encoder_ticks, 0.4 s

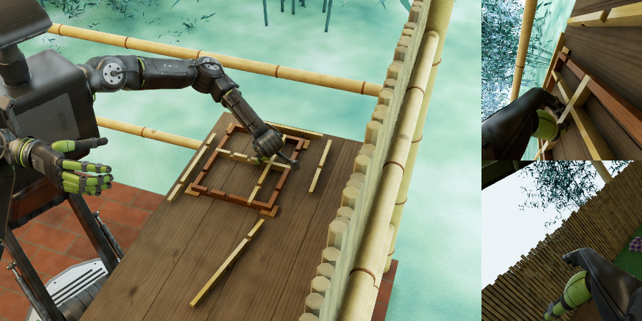R joints 61 20 -30 138 20 -89 117, 449 -25 1297, 49 86 -11, 87 -47 15, 96, tips 15 -12 123, 21 106 124, 4 106 125, -13 107 122, -28 104 102. L joints 26 69 -45 81 51 -111 106, 271 570 801, -46 -17 -87, 35 -94 0, 9, tips 16 -35 124, 23 -60 126, 6 -58 125, -9 -40 60, -19 -35 60. Torso joints 428. Base. Camera 1229 -379 1998, -55 50 -66, 69 72 -3
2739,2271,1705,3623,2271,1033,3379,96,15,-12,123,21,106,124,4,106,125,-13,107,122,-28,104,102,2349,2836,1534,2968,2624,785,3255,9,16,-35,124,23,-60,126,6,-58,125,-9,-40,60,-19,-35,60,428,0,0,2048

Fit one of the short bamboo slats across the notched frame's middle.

2739,2272,1706,3623,2272,1033,3379,96,15,-12,123,21,106,124,4,106,125,-13,107,122,-28,104,102,2348,2835,1534,2969,2625,786,3256,28,15,-26,124,23,-68,125,6,-67,125,-9,-40,62,-19,-36,59,428,0,0,2048
